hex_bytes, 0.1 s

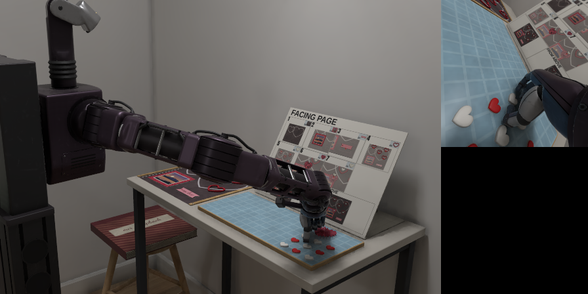R 226 555 1110, 0 100 2, 20 -2 98, 19, tips 13 17 90, 14 62 91, 5 37 62, -8 34 55, -18 33 49. Base. Camera 564, 0 27 96, 100 -1 0

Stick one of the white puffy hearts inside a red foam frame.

800800800800800800D97800800800800800800800800800800800800800800800800800800
